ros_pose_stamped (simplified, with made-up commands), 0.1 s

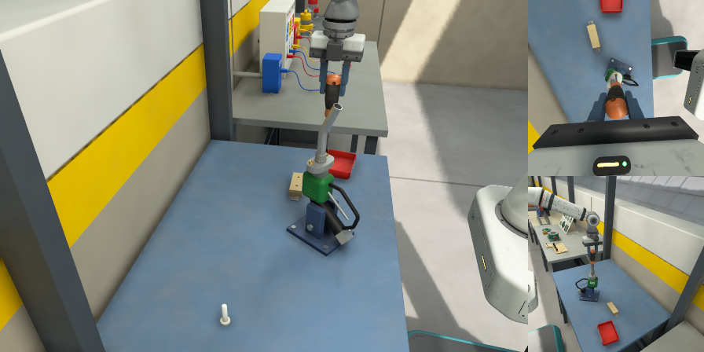R 528 -85 396, 0 0 -100, -100 3 0, 33. Base. Camera 448 816 744, 22 -81 -55, -97 -26 0
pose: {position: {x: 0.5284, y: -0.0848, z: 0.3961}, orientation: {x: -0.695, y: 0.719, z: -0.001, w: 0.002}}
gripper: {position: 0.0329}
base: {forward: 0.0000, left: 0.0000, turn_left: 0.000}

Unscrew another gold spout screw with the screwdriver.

pose: {position: {x: 0.5299, y: -0.0851, z: 0.3939}, orientation: {x: -0.862, y: 0.507, z: 0.001, w: -0.002}}
gripper: {position: 0.0234}
